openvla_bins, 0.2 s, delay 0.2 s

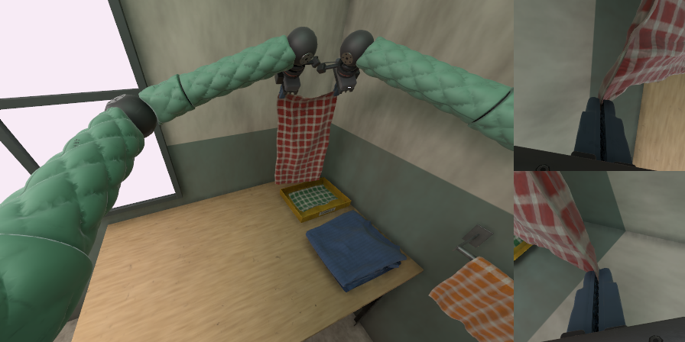R 320 -319 741, 14 19 97, -13 -97 21, 2. L 97 -296 709, -11 22 97, 13 97 -21, 2. Base. Head 8 35. Camera 821, 0 -81 -58

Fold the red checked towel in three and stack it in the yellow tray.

139 126 147 126 125 125 11 139 129 144 126 124 125 0 128 128 128 128 128
